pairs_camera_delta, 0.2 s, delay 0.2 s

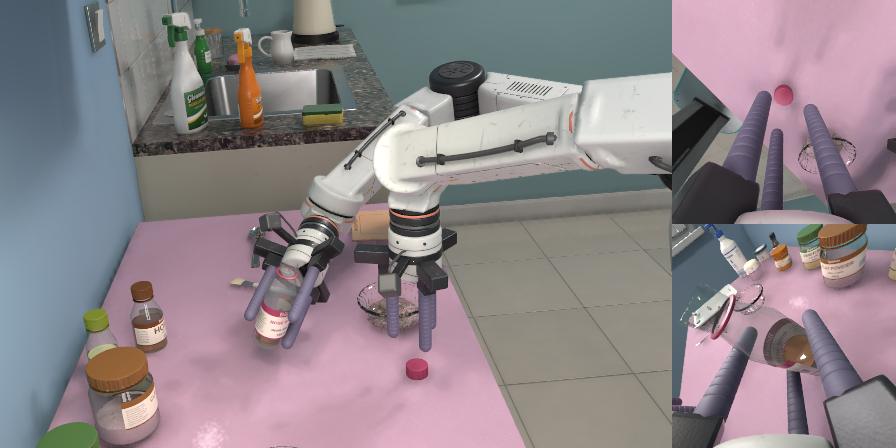R -80 137 1021, -30 69 -66, -94 -34 7, 63. L 109 146 1005, 6 91 41, -97 -4 23, 46. Camera 615, -6 -91 -40

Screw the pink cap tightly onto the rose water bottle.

R: position x=+0 y=+0 z=+0 grip=-8 | L: position x=+2 y=+22 z=+9
